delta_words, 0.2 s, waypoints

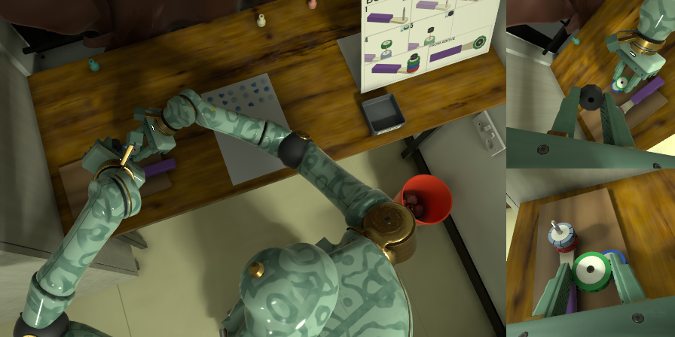R -314 1140 384, -73 61 -30, -37 1 93, 45. L -288 886 300, -27 70 66, 68 63 -39, 25. Base. Camera 1223, 0 96 28, 100 0 0

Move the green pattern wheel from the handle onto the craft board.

R right 16 down 34 away 19 tipaway 0 close 11 L right 0 close 11 B500500500
